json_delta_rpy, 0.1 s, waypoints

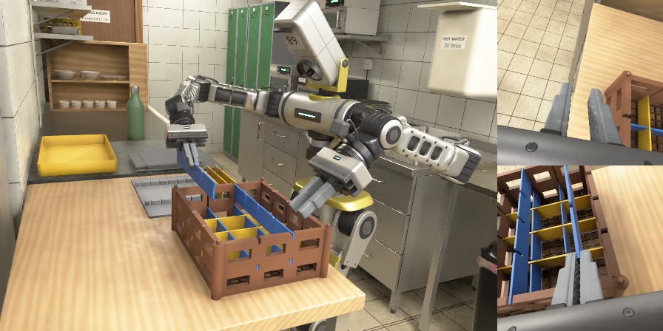R 539 11 189, 19 76 -62, 97 -24 0, 3. L 573 447 227, 75 -16 -64, -21 -98 0, 20. Base. Camera 1075 920 497, -60 -75 -28, -79 61 6

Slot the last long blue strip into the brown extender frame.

{"right": {"position": {"x": -1.5, "y": 29.7, "z": 0.1}, "rotation": {"roll": 0.1, "pitch": 0.0, "yaw": -0.2}, "grip": 0.00}, "left": {"position": {"x": -0.5, "y": 0.1, "z": 0.1}}, "base": {"forward": 0.1, "left": 0.0, "turn_left": 0.0}}
